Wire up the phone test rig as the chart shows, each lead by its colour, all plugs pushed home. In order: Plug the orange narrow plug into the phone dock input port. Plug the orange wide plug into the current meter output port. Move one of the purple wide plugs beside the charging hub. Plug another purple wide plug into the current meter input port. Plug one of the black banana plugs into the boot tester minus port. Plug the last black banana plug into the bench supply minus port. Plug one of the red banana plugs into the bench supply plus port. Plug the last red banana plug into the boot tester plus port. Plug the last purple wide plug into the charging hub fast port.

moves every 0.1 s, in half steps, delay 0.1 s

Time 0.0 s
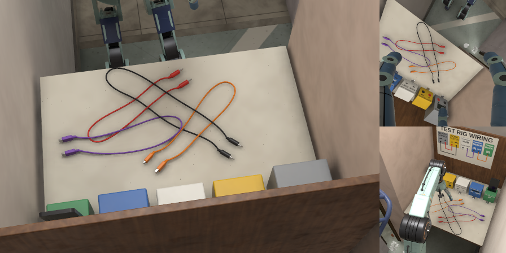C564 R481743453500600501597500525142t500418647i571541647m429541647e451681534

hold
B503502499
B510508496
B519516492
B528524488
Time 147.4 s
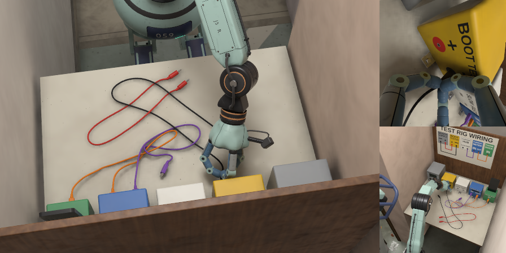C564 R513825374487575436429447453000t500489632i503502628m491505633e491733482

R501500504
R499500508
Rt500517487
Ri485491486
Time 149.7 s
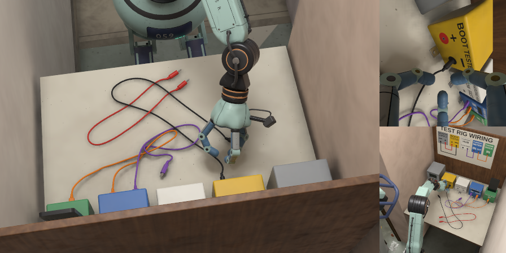C564 R514817383488575435429447453028t500478632i519511632m481511633e489726491

R498492511504490499500
R496482523506478497500
R493480532507468495500
R494488534511464494500
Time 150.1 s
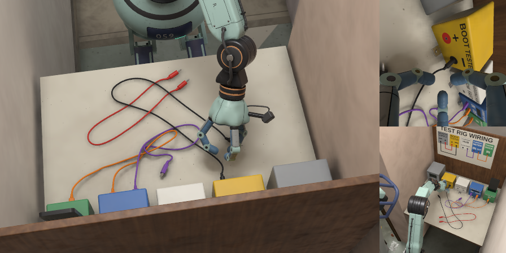C564 R514815386495577436434450444028t500478632i519511632m481511633e485723496

R496494533511460494500
R497500531509460494500
R495504531509462494500
R497510531511460494500
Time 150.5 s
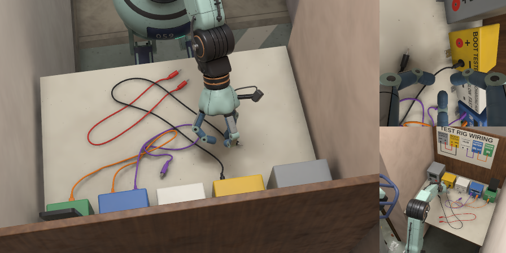C564 R513814394516581444451457424028t500478632i519511632m481511633e481720501

R499514531513456494500
R501522530513450492500
R505532528513448492500
R506540523513450492500
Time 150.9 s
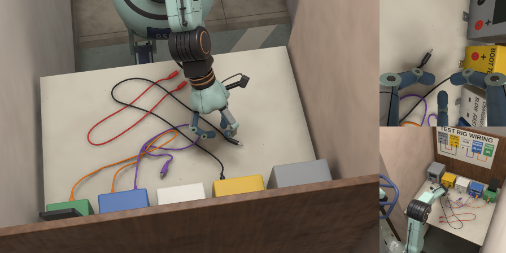C564 R513818401537584460477467409028t500478632i519511632m481511633e479721498

R506542513509462492500
R505534505505474495500
R502518502
R500506502502496500500
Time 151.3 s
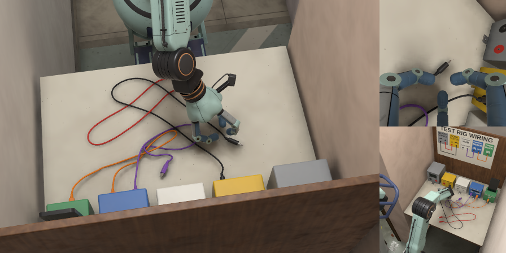C564 R515826404549584476500472404028t500478632i519511632m481511633e478725491

hold
hold
R509506494
R517510493
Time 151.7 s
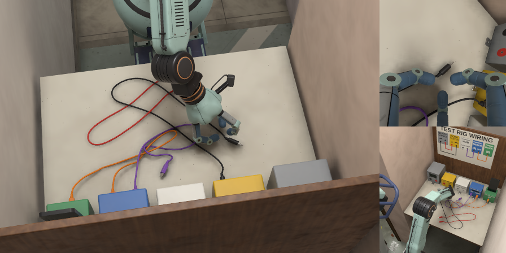C564 R515826404549584477500473404028t500478632i519511632m481511633e479725490

R521512492
R519512493
R511518494
R504522497
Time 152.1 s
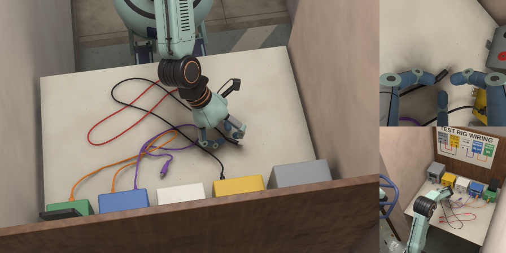C564 R519829402549584477500473404028t500478632i519511632m481511633e480727487

R500522500
R498518502
hold
R500504500
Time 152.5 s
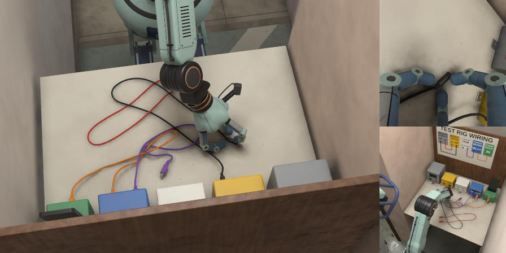C564 R519833402549584477500473404027t500478632i519511632m481511633e480728486

Rt500499501
hold
Rt500504501i496498500m504497500
R500506500
Rt500505500i496498500m504497500
R502506498t500504500i496498500m504498500
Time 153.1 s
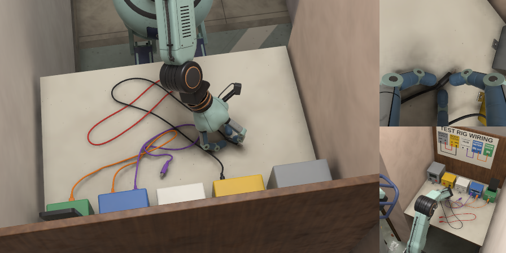C564 R519833403549584477500474404021t500482633i516509632m484509633e480728486

R501508496t500504500i496498500m504498500
Rt500504500i496497500m504498500
Rt500504500i496497500m504497500
Rt500504500i500499500m504497500
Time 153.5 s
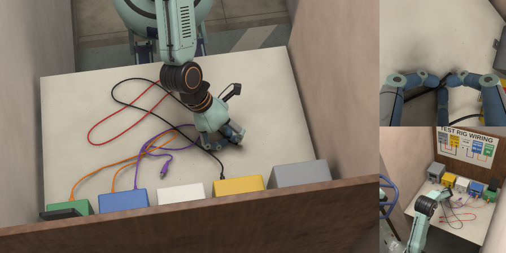C564 R519833402549584477500474404011t500487632i512507632m489507633e480728486

Rt500504500i500501500m500499500
Rt500501499i497499499m502498498
Rt500502498i494497497m504497496
R502498500
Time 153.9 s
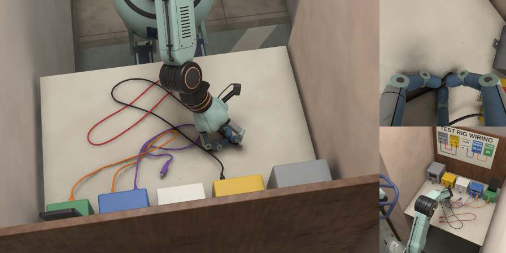C564 R519833402549584477500473404009t500489633i512507632m490507633e480728486

R502492500t500502498i496498498
R502480500t500503498i498499500m504497498
R500470500t500502499m503498499
R498464500
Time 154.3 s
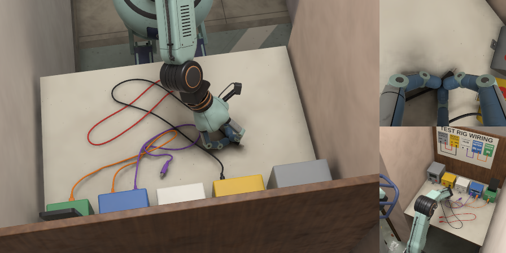C564 R519831402549584477500473404005t500489632i508505630m491506632e480727488

R500464500
R500476500
hold
hold
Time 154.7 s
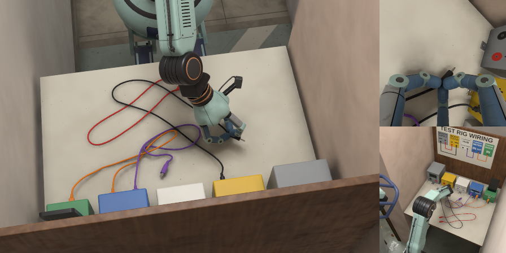C564 R519825402549584477500473404005t500489632i508505630m491506633e480725490

hold
hold
hold
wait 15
R508490499503510493500
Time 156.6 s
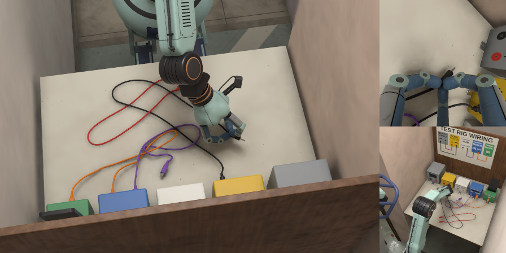C564 R519825402549584477500473404005t500489632i508505630m491506633e480725490

R520480498505522485500t500504498i497498499m506496496
R538478497510534478500t500505497i495497497m507495495
R554484495512540476500t500506496m508495494
R563492491514542473500t500506496i495497497m508494493
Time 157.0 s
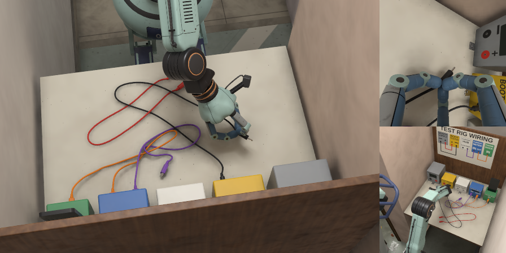C564 R527821401554579470475481405002t500489632i505503629m492506633e480724492

R569494490513544471500t500505497i498499499m506495495
R571498487513544471500i497499499m507495495
R573502485511542472500t500506496i496498498m509494493
R574506481511542472500t500507496i495497497m510493493
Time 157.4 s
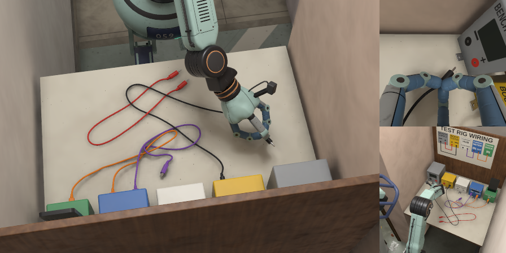C564 R543820398558570459443499418001t500490632i505503629m492506633e484725491

R571510477511544472500t500508495i494497496m511493491
R568514474511544470500m511492491
R563518468511542472500t500509494i494496495m512492490
R543520468510534478500
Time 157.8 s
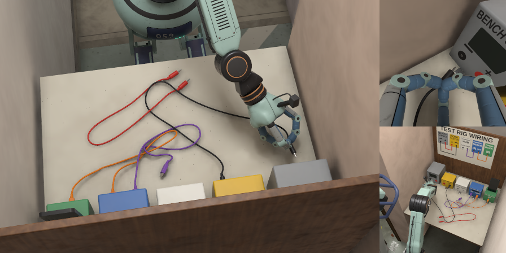C564 R556822394557563448424518437001t500490633i505503629m492506633e489728488

R526518473507524484500
R509508484t500507495i495497497m510492492
R503502493500504498500t500506496i496498498m509493493
hold
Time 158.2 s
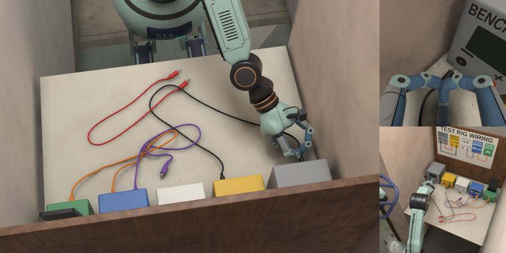C564 R561825389555561443418528450001t500490633i505503630m492506633e494732484

hold
hold
hold
R501498494
R502498489500502500500
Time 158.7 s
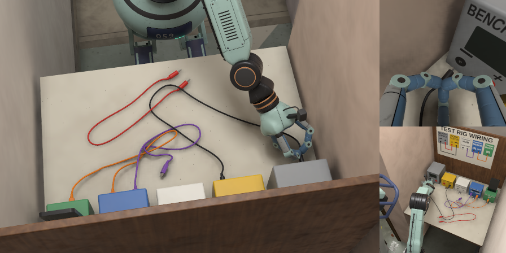C564 R561825389555561443418528451001t500490633i505503630m492506633e494732484

R502498487500504500500
R502500487
R500500490
R501498492
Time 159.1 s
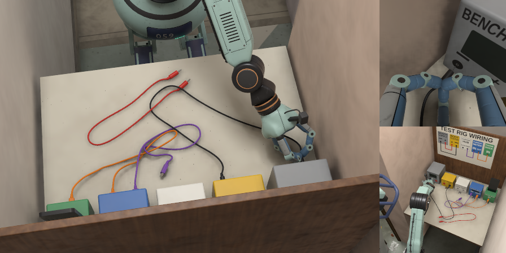C564 R561825386554561442417528452001t500490633i505503630m492506633e494733483

R501498494
R501500494
R501500492
R501500492
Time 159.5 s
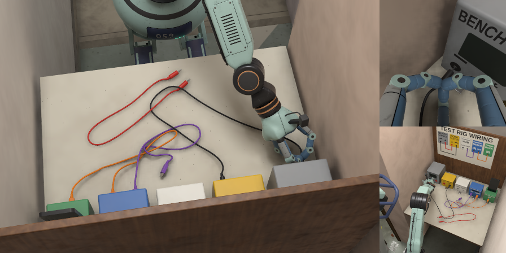C564 R561825384554561442417528452001t500490633i505503630m492506633e495734482

R501500494
R503500493t500507495i495497496m510493492
R503500493t500508495i494497496m511492491
Rt500509494i493496495m512492490
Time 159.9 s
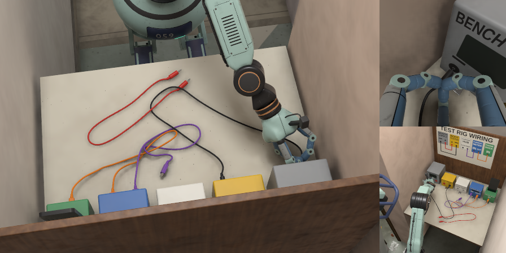C564 R561825383554561442417528452001t500490633i505503630m492506633e495734481

hold
hold
hold
R500500498t500511493i491495493m514490488
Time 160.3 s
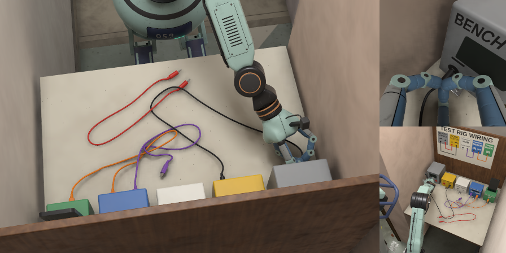C564 R561825383554561442417528452001t500490633i505503630m492506633e495734481

R499500496t500515488i485491486m520487480
R501500492t500517487i484491485m522486479
R502502489m522486478
R502500486
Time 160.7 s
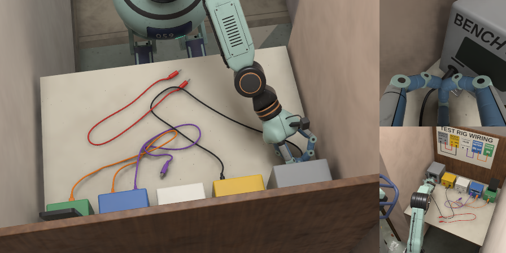C564 R561825383554561442417528452000t500491633i504503629m492506634e495735481

R501500484i484490485
R503500481
R503502483
R501500482
